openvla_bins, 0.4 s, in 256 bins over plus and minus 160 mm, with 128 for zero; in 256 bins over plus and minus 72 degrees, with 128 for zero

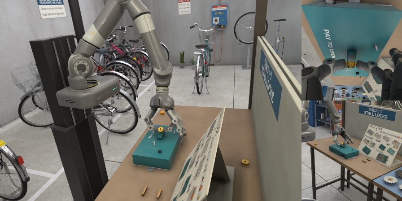R 47 143 1005, -3 100 -1, 93 3 -36, 21, tips 0 -25 158, 30 100 173, 0 20 160, -30 101 173. Base. Camera 599, -10 -92 -38

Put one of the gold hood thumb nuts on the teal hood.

128 128 130 151 128 120 11 128 128 128 128 128 128 128 128 128 128 128 128 128 128 128
